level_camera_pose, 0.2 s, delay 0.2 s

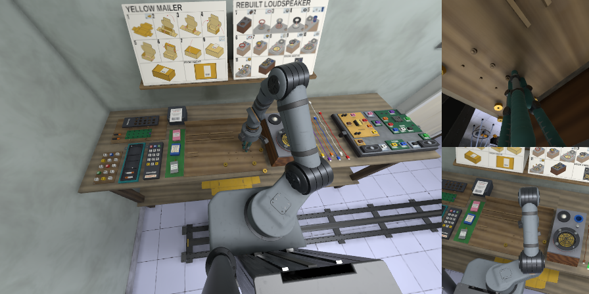R 156 774 470, 0 100 0, -5 0 100, 16. Base. Camera 1615, 0 85 53, 100 0 0
R539694367500600500495500600016 B500500500

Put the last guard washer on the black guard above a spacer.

R544676366500600500495500600010
